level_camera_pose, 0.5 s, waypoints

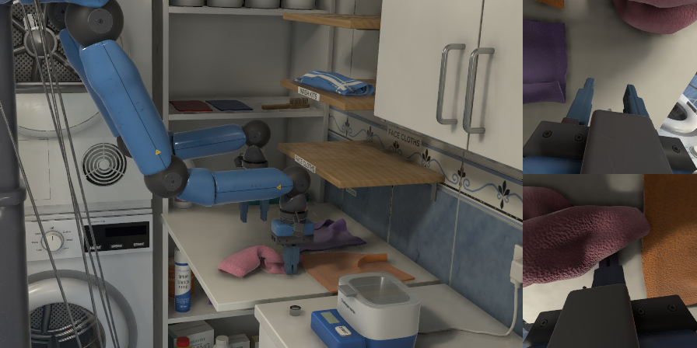R 95 661 1640, 0 100 0, 96 0 28, 3. L 0 584 1809, 0 100 -1, -95 0 -31, 45. Base. Camera 677, 1 25 97, 100 -3 0
R524665660500600500596500528003 L500646702500600499405500469045 B500500500

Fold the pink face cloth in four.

R524664659500600500596500528005
